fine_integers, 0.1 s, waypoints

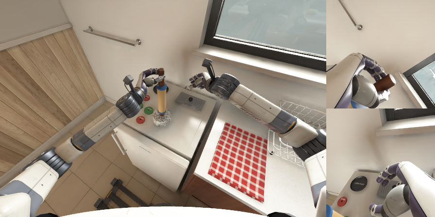R 646 -138 301, 38 64 -67, 86 -51 -1, 47, tips 15 16 125, 23 78 126, 6 77 125, -10 40 66, -21 39 59. L 641 11 360, 48 -88 -1, -88 -48 0, 22, tips 15 -28 124, 24 -65 125, 6 -65 125, -10 -42 56, -22 -42 51. Base. Head 0 49. Camera 128 0 715, 65 0 -76, 0 -100 0
64644,-13838,30070,-22201,-12535,-9840,4689,1483,1580,12464,2345,7798,12577,639,7740,12548,-1014,4038,6594,-2143,3908,5930,64117,1058,36029,15806,-9357,15656,2170,1508,-2821,12392,2400,-6481,12532,622,-6500,12501,-1041,-4203,5598,-2196,-4158,5079,0,0,0,-37,8621

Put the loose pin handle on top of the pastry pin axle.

64671,-13857,30035,-22202,-12535,-9841,4443,1486,1566,12465,2346,7620,12575,642,7583,12548,-1022,4053,6514,-2059,3923,5915,64127,1088,35879,15776,-9392,15609,711,1671,-4371,11955,2286,-5674,12328,590,-5812,12250,-1062,-4226,5574,-2157,-4156,5072,88,4,7,-76,8620
